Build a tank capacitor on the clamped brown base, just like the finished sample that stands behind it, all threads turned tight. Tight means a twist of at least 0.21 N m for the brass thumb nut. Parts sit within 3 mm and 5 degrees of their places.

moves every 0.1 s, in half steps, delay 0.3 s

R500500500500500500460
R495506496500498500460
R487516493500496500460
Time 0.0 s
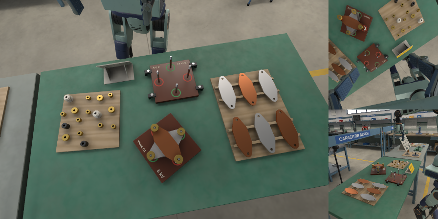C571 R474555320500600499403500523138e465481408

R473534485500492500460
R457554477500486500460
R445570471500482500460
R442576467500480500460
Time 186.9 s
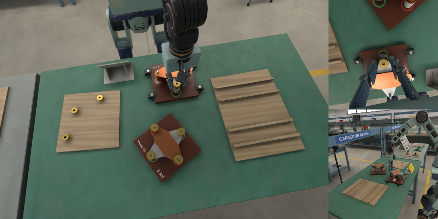C571 R511623318500600499410499456037e485496380

R500500500502382499500
R500500500500384500500
R500502500500384500500
R501500502500384500500
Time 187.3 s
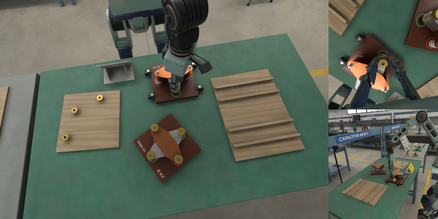C571 R511623318500600499468499405037e480496378

R500500500500384500500
R500500500500384500500
R500500500500384500500
R500500500500382500500
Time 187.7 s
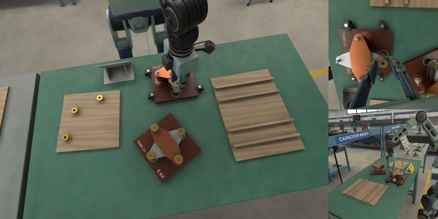C571 R511623318500600499562499422037e471498374

R500500500500386500500
R500502500500386500500e473512485
R500500500500392500500
R501500502500432500500e473514485
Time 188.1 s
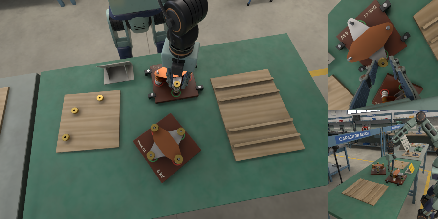C571 R511623318500600499600500499037e463500370

R500500500
R500500500500498500500
hold
R500500500500500500463
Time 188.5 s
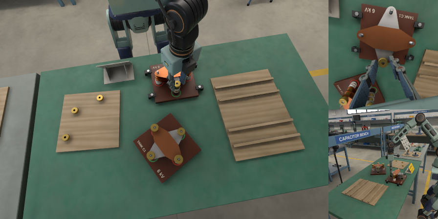C571 R511623318500600499582500558037e458502368

hold
hold
hold
hold
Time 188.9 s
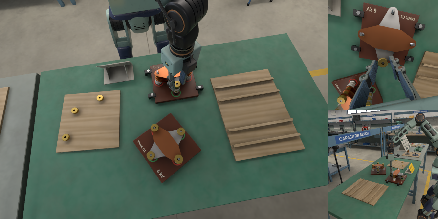C571 R511623318500600499581500558035e458502368

hold
R500500500500508500500
R500500500500550500500
R500502500500594500500
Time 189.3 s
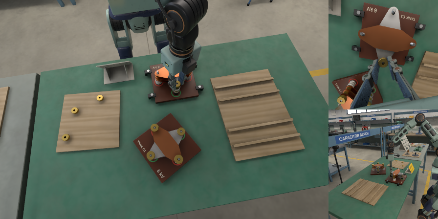C571 R511623318500600499581501558026e458502368

R500502500500614500500
R500502500500616500500
R500502500500616500500
R500502500500616500500
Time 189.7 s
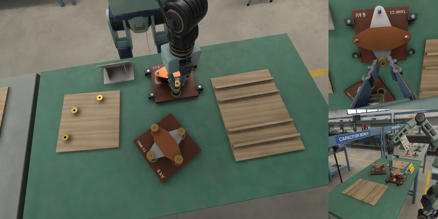C571 R511623318500600499597500525026e462501369

R500502500500616500500
R500502500500616500500
R500502500500616500500
R500502500500616500500
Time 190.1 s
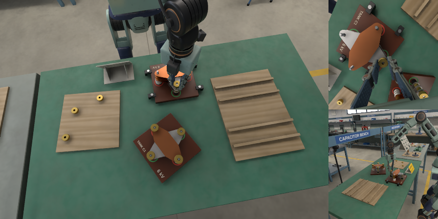C571 R511623318500600499580500440026e469498373

R500502500500614500500
R500500500500616500500
R500500500498618501500
R500500500498616501500
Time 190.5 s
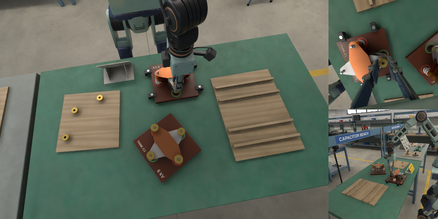C571 R511623318500600500505500400026e476497376

R500500500500616500500
R500500500500618500500
R500500500498616501500
R500500500500616500500
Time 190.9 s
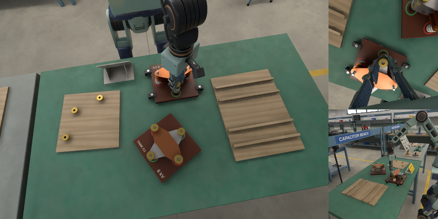C571 R511623319500600500419500442026e484496380

R500500500500614500500
R500500500498616501500
R500500500500618500500
R500500500500616500500
